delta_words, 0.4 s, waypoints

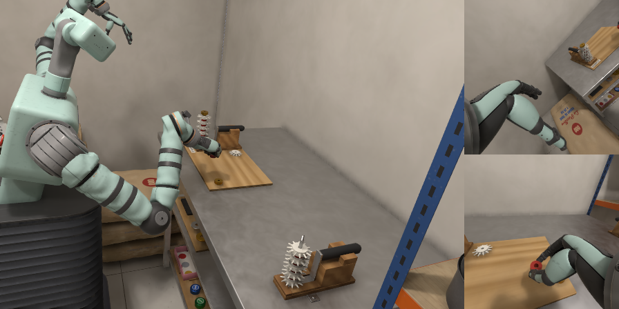R -6 525 1093, 17 77 61, 96 0 -27, 8, tips 13 24 104, 13 53 106, 6 37 56. L -445 246 1482, 0 100 0, -92 0 -38, 81, tips 13 10 103, 18 -89 104, 3 -89 105. Base. Camera 619, 5 43 90, 99 -11 0

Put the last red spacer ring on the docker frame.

R right 34 up 19 near 93 cw 8 close 8t501508498i501492498m500501498 L right 0 tipaway 0 B500500500
